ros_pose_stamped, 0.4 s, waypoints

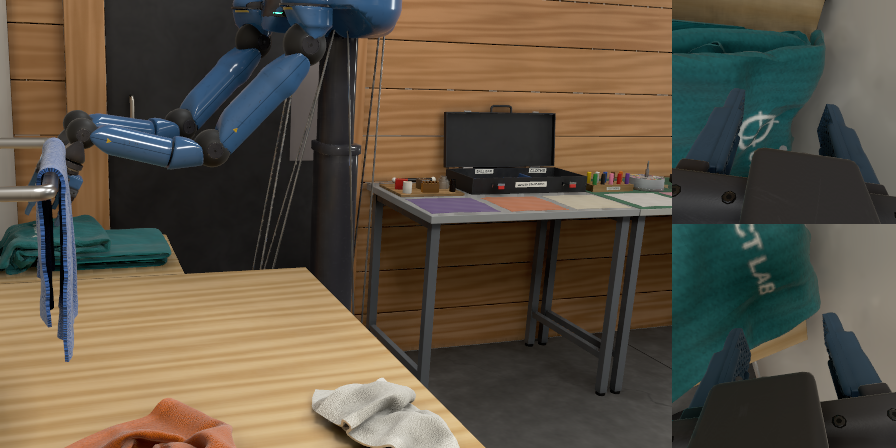R 728 -20 940, 44 -2 -90, 90 -4 44, 62. L 737 173 939, 44 -2 -90, 90 -4 44, 62. Base. Camera 844 2135 1384, -40 -88 -23, -91 41 4
right_pose: {position: {x: 0.7282, y: -0.0196, z: 0.9396}, orientation: {x: 0.704, y: 0.673, z: 0.156, w: 0.163}}
right_gripper: {position: 0.0615}
left_pose: {position: {x: 0.7370, y: 0.1725, z: 0.9387}, orientation: {x: 0.705, y: 0.672, z: 0.155, w: 0.163}}
left_gripper: {position: 0.0620}
base: {forward: 0.0000, left: 0.0000, turn_left: 0.000}

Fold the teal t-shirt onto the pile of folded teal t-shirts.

right_pose: {position: {x: 0.6134, y: -0.0192, z: 0.9493}, orientation: {x: 0.695, y: 0.664, z: 0.190, w: 0.201}}
left_pose: {position: {x: 0.6216, y: 0.1722, z: 0.9486}, orientation: {x: 0.693, y: 0.666, z: 0.192, w: 0.201}}
